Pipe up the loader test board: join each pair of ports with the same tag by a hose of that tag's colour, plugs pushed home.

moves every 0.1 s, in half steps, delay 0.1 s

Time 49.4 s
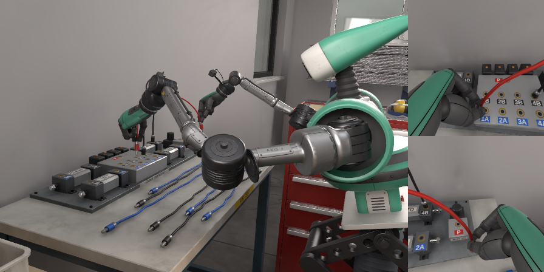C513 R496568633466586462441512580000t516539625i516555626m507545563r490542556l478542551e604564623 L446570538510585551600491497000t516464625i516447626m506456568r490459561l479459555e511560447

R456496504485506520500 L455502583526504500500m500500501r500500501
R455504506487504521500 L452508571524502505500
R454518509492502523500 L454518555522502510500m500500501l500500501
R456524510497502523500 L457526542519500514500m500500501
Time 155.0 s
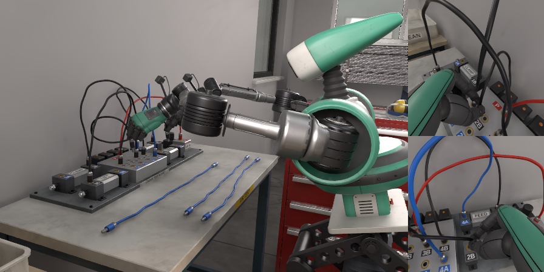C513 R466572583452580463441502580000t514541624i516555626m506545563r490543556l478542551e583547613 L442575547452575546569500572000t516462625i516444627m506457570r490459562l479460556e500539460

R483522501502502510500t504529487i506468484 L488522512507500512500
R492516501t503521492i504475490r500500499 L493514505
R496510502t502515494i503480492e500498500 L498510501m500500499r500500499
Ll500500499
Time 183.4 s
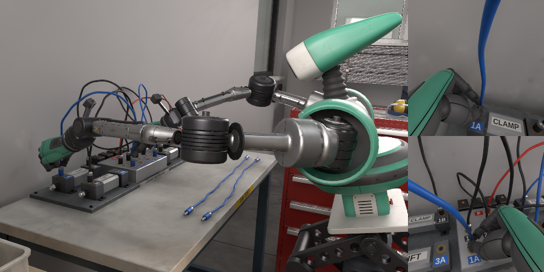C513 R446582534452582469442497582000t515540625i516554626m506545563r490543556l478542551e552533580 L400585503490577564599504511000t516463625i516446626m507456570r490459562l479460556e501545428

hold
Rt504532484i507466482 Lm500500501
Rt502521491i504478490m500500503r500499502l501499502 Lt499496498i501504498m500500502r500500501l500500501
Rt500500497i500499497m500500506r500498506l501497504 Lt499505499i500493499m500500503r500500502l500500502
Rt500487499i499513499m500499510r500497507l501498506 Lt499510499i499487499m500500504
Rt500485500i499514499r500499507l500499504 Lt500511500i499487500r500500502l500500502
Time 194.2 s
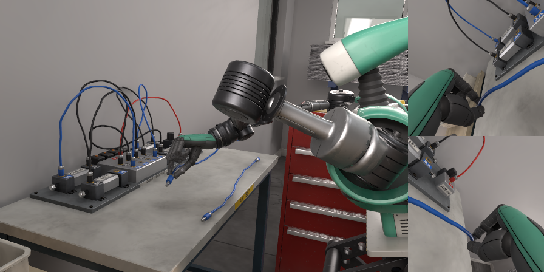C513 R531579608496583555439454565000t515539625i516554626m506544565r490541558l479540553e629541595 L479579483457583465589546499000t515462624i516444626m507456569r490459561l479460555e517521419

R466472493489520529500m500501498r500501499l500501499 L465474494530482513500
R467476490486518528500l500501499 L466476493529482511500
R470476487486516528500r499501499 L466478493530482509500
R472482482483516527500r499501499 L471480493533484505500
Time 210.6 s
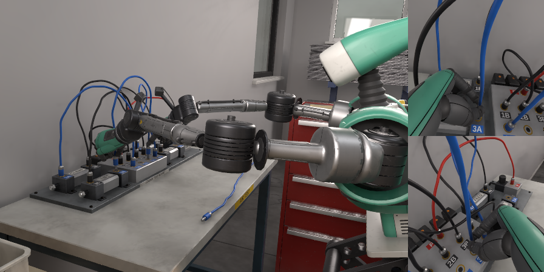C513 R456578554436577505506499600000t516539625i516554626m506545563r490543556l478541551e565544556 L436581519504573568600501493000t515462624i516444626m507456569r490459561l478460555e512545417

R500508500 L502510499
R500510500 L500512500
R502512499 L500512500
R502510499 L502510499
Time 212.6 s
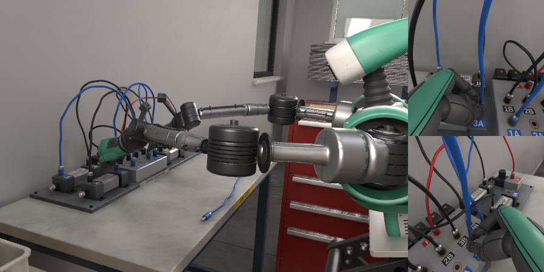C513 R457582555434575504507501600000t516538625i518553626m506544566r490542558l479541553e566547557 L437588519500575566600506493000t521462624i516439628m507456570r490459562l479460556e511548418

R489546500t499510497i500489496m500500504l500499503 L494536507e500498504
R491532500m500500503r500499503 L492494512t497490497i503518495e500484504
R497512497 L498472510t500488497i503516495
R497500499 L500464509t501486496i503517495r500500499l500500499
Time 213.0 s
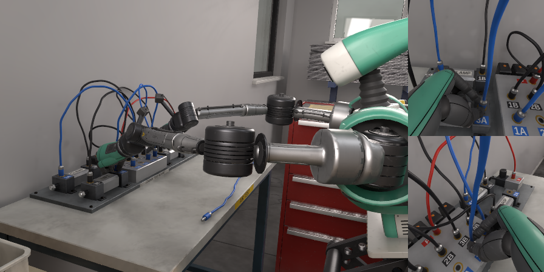C513 R456583555436577503507502600000t516538625i517554626m506544569r490541562l478540556e565546557 L436590518501577564600504494000t513463625i516443627m507456570r490459562l479460556e511547418

R499494498m500500501l501500501 L501464508t504485495i503517494m500500499
R501492497 L507472510t505487496i502516494
R502492499t500511497i502487496 L507482512t506488496i502517494r500500499
Rt501512496i503485495m500500499l500500499 Lt507491498i502510496
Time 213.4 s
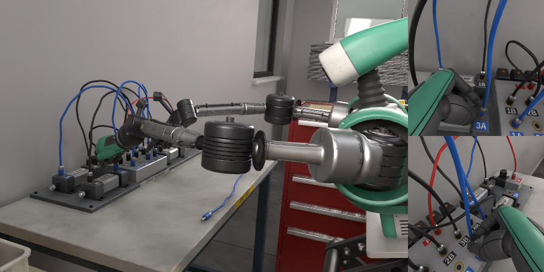C513 R456582555438578502506502600000t515538625i516554626m506544570r490541562l479540556e565545556 L435585518501577564600504494000t509457623i517450625m507456569r490459561l479460555e511545417

Rt501513495i503484494r500501499 Lt507490497i502511495
Rt501515495i503483494 Lt507489497i502512495
Ri502482493m500500499 Lt507488496i502514495m500500499
Rt501517494i503481493r500500499 Lt508487495i503515494l500500499
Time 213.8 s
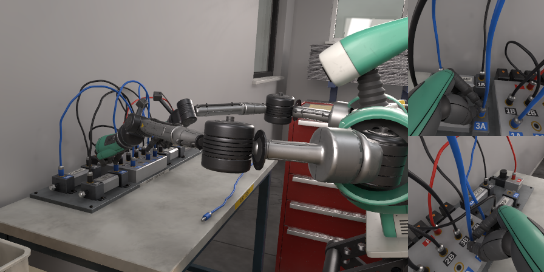C513 R456582555437578502506502600000t515538625i516554626m506544569r490541561l479540555e565545556 L435585518501577564600504494000t509457623i517451625m507456568r490459561l479460555e512545418

Rt501518493i503480492m500500499l500500499 Lt508486495i503516493r500500499
Rt502519492i504479491m500500499r500500499 Lt508482494i503517492m500500499
Rt502520492i504478491r500500499 Lt508481493i503518491
Rt502521492i504476490m500500499l501500499 Lt509480493i504520491m500500499r500499499l500499499
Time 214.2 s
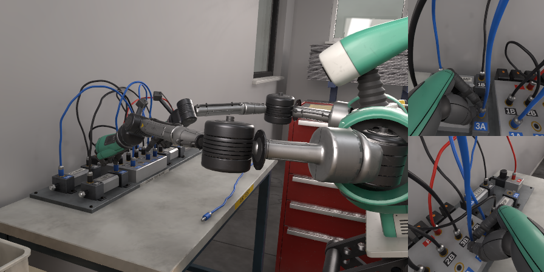C513 R456582555437578502506502600000t515538625i517554626m506544568r490541560l478540554e565545556 L435585518501577564600504494000t508457623i518452625m507456567r490459560l478460554e512545418

Rt502522491i505475489m500500499r500501499 Lt509480492i504521490m500500499
Rt502524490i504474488m500500498l500501499 Lt509479492i504522489
Rt502525490i505474488r499501499 Lt509477491i504522489m500500499r499500499
Rt502526489i505472487r499500499l500501499 Lt510476490i505523488m500500499l501500499
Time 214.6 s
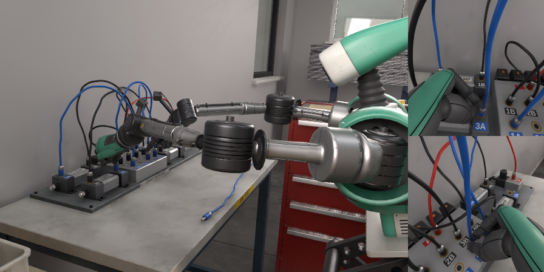C513 R456582555437578502506502600000t515538625i516554626m506544566r490542559l478541553e565545556 L435585519501577564600504494000t508451622i518455623m507456566r490458559l478459553e512545418

Rt503527488m500501499r500500499 Lt510479491i504522488m500500498r500500499
Rt503528488i506470486r500500499 Lt510479490i504522487r500499499
Rt503529487i506469485r500501499l500500499 Lt509485494i503517491
Rt503530486i506469484m500500499r500501499 Lt509491497i502512494m500501500
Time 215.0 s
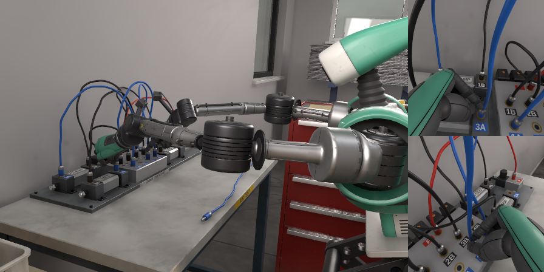C513 R456582555437578502507502600000t515538625i516553626m506545565r490542558l478541552e565545556 L435585519501577564600504494000t508450621i518456623m507455565r490458558l479459553e511545418

Rt503531485i506468483r500501499 Lt508497500i501506498m500501501r500501501l500500501
Rt504532484i507467482m500500499r500500499l500500499 Lt508499500i500504498m500501502r500501502l500501502
Rt504532484i507466481m500500499r500500499 Lt508498500m500501503r500501503l500501503
Rr500500499
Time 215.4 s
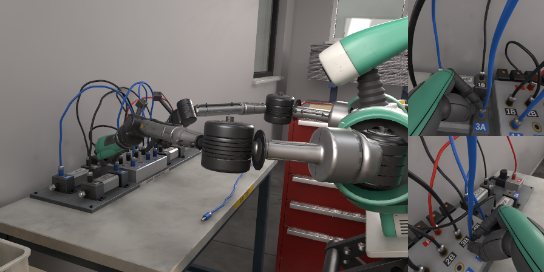C513 R456582555437578502506502600000t515538625i516554626m506545564r490543557l478541552e565545556 L435585519501577564600504494000t507452622i518455624m507456567r490459560l478460554e512545418

Rm500500499 Li501505498m500500503r500500502
hold
Ll501500501
hold
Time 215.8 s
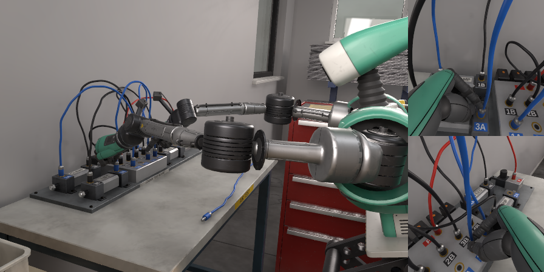C513 R456582555437578502506502600000t515539625i516554626m506545563r490543556l478541551e565545556 L435585519501577564600504494000t508452622i518455624m507456569r490459562l479460556e512545418

Lr500501501
hold
Ri507466482 Lt508498500m500500501
Rt502522490i504476489m500500502r500499501l501500501 Lt508504501i500499500m500500502r500500501l500500501
Rt501503497i501497497m500499507r500498504l501498503 Lt507515503i498487502r500500502l500500502
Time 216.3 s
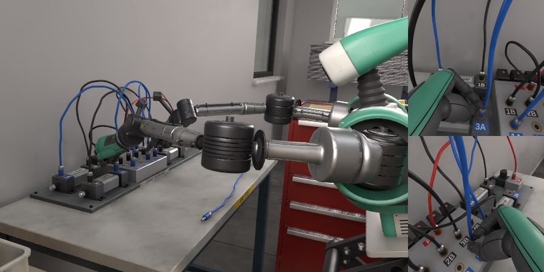C513 R456582555437578502506502600000t515538625i516554626m506545563r490543557l478541551e565545556 L435585519501577564600504494000t508452622i518454624m507456570r490459563l479460557e512545418

Rt500489500i499512499m500499507r500498508l501498505 Lt507522503i497479502m500500502l500501502
Rt499487500i498515499m500500506 Lt507522503i497477501m500500503r500500502l500500502
Rt500486501i498515499m500500506 Lt508519503i497480501r500500502l500500501
Rt500493500i499507500m500499504r500500502l500500502 L503498501i499493500l500500501
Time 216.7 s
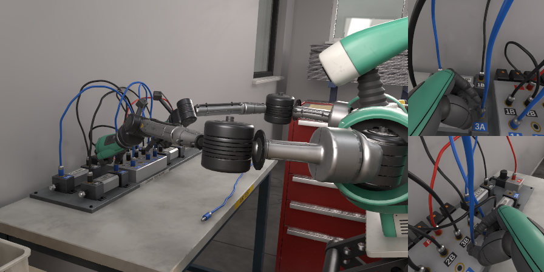C513 R456581555437578503507502600011t515529624i516565625m507544571r490540564l479539556e565545556 L436584520501577564600504493010t514471624i515435625m507456573r490459565l479461559e512545418

Rt500499500i500501500m500500502r500500502 Li500499500
Rm500500501l500500502
R506494499 L501494493i500502500
R517488499l500500502 L503486488
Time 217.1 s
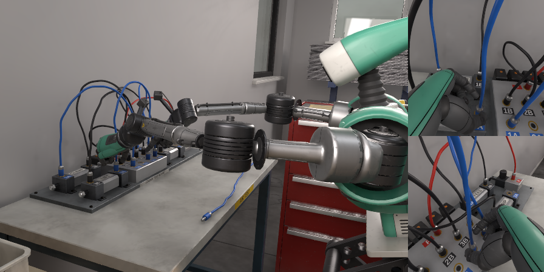C513 R457581555437578502506502600015t515526624i515569625m507543574r490541566l478539558e566545557 L436584519502577564600504493016t515475624i515431625m507456574r490460566l478461560e512545417

R528480499501498497500 L510478478496500500500
R537474495505494491500 L519472468492502501500t500499500
R547466493509492485500 L532468462486504504500
R555464491512488482500e524468529 L544466461478504505500e512464458
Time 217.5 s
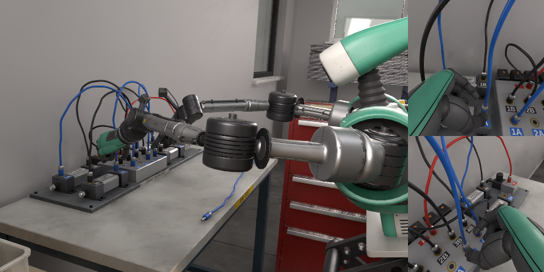C513 R465576554442581503503498600015t515526624i515568625m507543574r490541566l478539560e569542562 L440579512501580560600505492015t515474624i515432625m507456574r490460566l478461560e512542410

R559468494514484477500l501500500e525466528 L554468463472506506500e513460464
R562474501514482472500e527470527 L560474467470506507500e512464468
R563486514516482471500 L560484472468506507500e511472475
R561492526518482470500 L556492478468506507500e510470487
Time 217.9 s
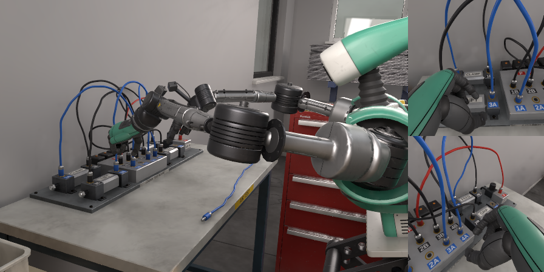C513 R478571554457590506489488599015t515526624i515568625m507543574r490541566l479539560e576535569 L451574504498591542599509487015t515474624i515432625m507456574r490460566l478461560e515534403

R562502536518482470500 L553500481467506505500
R562502543516482471500 L551500482468508507500
R565508544516482471500 L553506481468508507500
R564506542516482471500e545484533 L551506482468506507500
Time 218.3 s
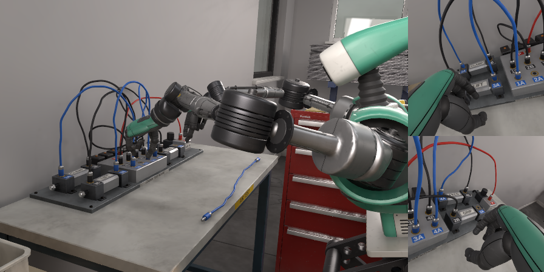C513 R493572563476596513472480594015t515526624i515568625m507543574r490541566l479539560e585534577 L462575499493598520597511480015t515474624i515432625m507456574r490460566l478461560e517530402

R562506543516482471500 L551504482468506507500
R563506544516482471500 L551504482467506505500
R565506544516482471500 L551506482468506507500e506474513
R564508542518482470500 L551506482468506507500
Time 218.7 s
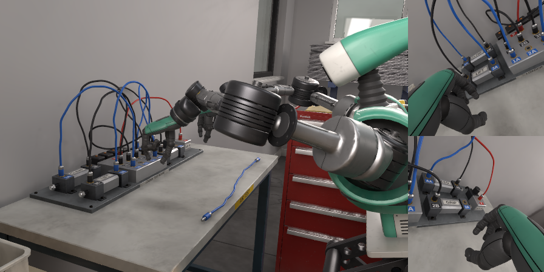C513 R507574573495597523455477586015t515526624i515568625m507543574r490541566l479539560e595531584 L473576494487599497596511473015t515474624i515432625m507456574r490460566l478461560e518525403

R564508542518484470500 L551506482470506507500
R564510542516484471500 L551508482470506507500
R564512542516482471500 L550510480468506507500
R565516544517482473500e553502521 L550514480468506507500
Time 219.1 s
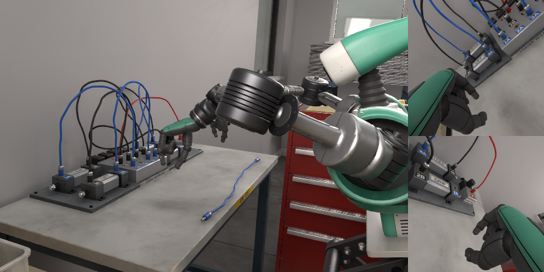C513 R522576582512593536439478576015t515526624i515568625m507543574r490541566l479539560e606532589 L484578489481595475594510466015t515474624i515432625m507456574r490460566l478461560e518521406

R567520543517482473500e554506518 L553520481468506507500
R566524541516482471500e556510519 L553524481468506507500
R568528540516482471500e556516517 L552530479468504507500
R568530540516482471500e558520514 L552532479470504507500
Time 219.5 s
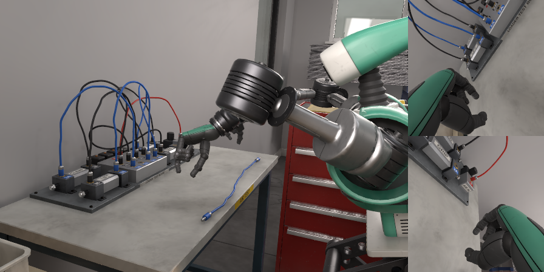C513 R537581592525584549425484565015t515526624i515568625m507543574r490541566l479539560e619534593 L495582483473585455591508460015t515474624i515432625m507456574r490460566l478461560e519518413

R568532540516482471500e562524512 L554532479469506505500
R566532541517482473500e562524508 L552532479468506507500
R557536536516484476500 L545536483471504508500e501496556
R545540528515486478500 L534540487476504506500e506494559
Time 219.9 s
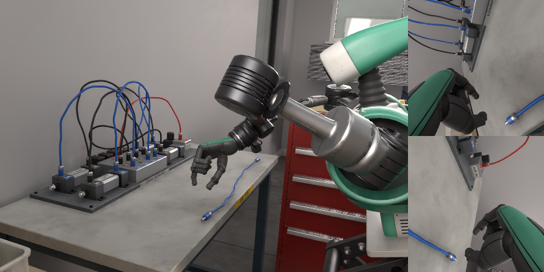C513 R550587600532573561416492554015t515526624i515568625m507543574r490541566l479539560e632540594 L504589479467573440589504455015t515474624i515432625m507456574r490460566l478461560e519518423

R531542521510490483500 L521542493482504504500e509492555
R516538512507492486500 L511540495486502502500e506502548
R505530507505494491500e500514500 L504530498490500502500e501508532
R501522502e496516502 L500522500496500500500e497512519
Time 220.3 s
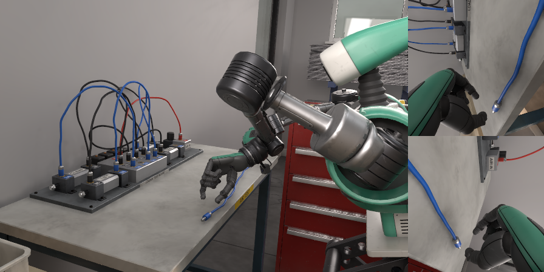C513 R556596604536563569412500547015t515526624i515568625m507543574r490541566l479539560e635543595 L508598477463563432588501453015t515474624i515432625m507456574r490460566l478461560e520518433

R498510501 L498510501
R500500500500500500500 L500502500
hold
hold
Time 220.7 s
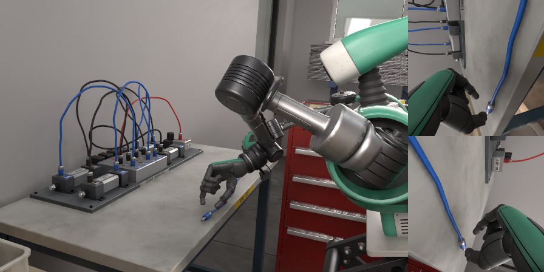C513 R556598605536563569411500547015t515526624i515568625m507543574r490541566l479539560e635544595 L508599477464563431588500453015t515474624i515432625m507456574r490460566l478461560e519519434

R501512502t500503500i500499500 L502510499500502500500t500498500i500502500
R502524504t500505500i500496500 L502522499t500496500i500504500
R501530502 L502530499500502500500i500504500
R500528500t500504500i500496500 L500528500500502500500t500496500i501504500
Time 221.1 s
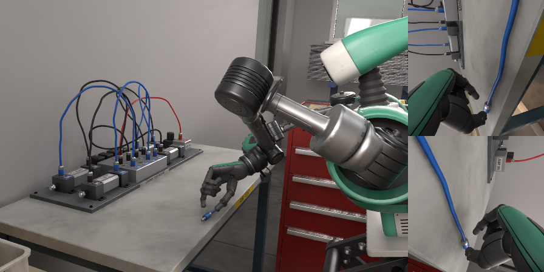C513 R556601605536563569412500547011t515529624i515567625m507543574r490541566l479539560e634545595 L508602477463563432588500452011t515472624i515434625m507456574r490460566l478461560e519521435

R500522500t500504500i500496500 L499520498t500497500i501504500
R500512500t500504500i500496500 L499512498t499497500i500504500
R502508499t500504500i500496500 L502508499t500497500i500504500
Rt501505500i501495500 Lt501496500i501505500
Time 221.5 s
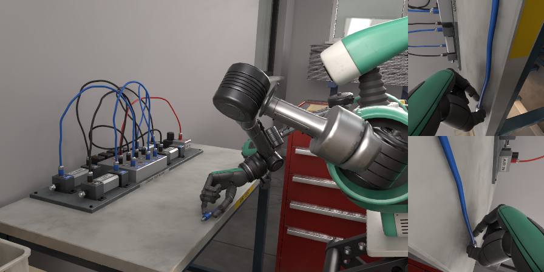C513 R556604605536563569411499547005t514533624i515564626m507543574r490541566l479539560e633546595 L508605477462563432588501452006t514468624i515437626m507456574r490460566l478461560e518522436

Rt501505500i501494500 Lt501496500i501506500
Rt501505500i501493500 L499508498t501496500i501507499
Rt500505500i501492499 Lt500496500i501508499
Rt500505500i501490499 Lt500496500i501509499
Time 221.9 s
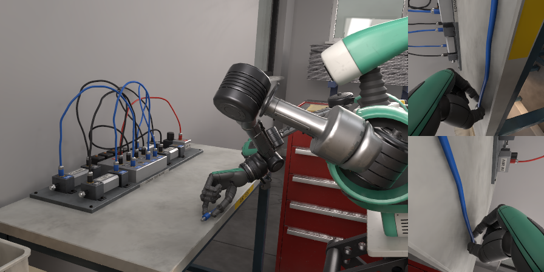C513 R556604605535563569411499546000t515538625i515562627m507543575r490541566l479539560e633546595 L508605477461563432588501452002t515464624i515439627m507456574r490460566l478461560e518523437

R503502501497502499500t500505500i501489499 L501502497501500497500t500496500
R503494501497502503500t501506500i502489498 L501494497504498498500t500496500i501510498
R499480503498502510500t500506499i502488497 L497478499508494503500i501508498
R495464504496502517500t501508497i502488497 L493462503515492509500t501492497i502513496m500500499r500500499l500500499e506478484
